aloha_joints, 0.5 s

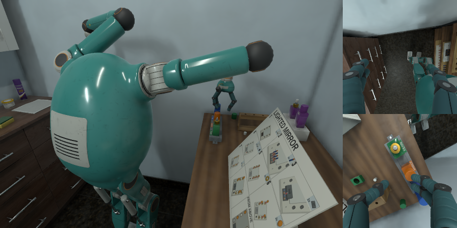R joints 86 102 -81 115 100 -76 -44, 383 -415 153, -1 0 -100, 26 97 0, 47, tips 0 -33 146, 12 32 147, -12 31 147. L joints 154 -9 115 132 -126 -82 7, 283 330 319, 0 0 -100, 0 -100 0, 126, tips 0 75 145, 12 -74 147, -12 -74 147. Torso joints 467. Base. Camera -533 -555 559, 80 39 -45, 43 -90 -3
[2.684, -0.164, 2.003, 2.301, -2.205, -1.428, 0.123, 1.00, 0.000, 0.075, 0.145, 0.012, -0.074, 0.147, -0.012, -0.074, 0.147, 1.508, 1.772, -1.421, 1.999, 1.754, -1.323, -0.760, 0.37, 0.000, -0.033, 0.146, 0.012, 0.032, 0.147, -0.012, 0.031, 0.147, 0.467, 0.000, 0.000, 0.000]

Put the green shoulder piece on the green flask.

[2.683, -0.164, 2.003, 2.301, -2.205, -1.428, 0.123, 1.00, 0.000, 0.075, 0.145, 0.012, -0.074, 0.147, -0.012, -0.074, 0.147, 1.371, 1.834, -1.470, 1.724, 1.813, -1.212, -0.467, 0.37, 0.000, -0.033, 0.146, 0.012, 0.032, 0.147, -0.012, 0.031, 0.147, 0.467, 0.000, 0.000, 0.000]
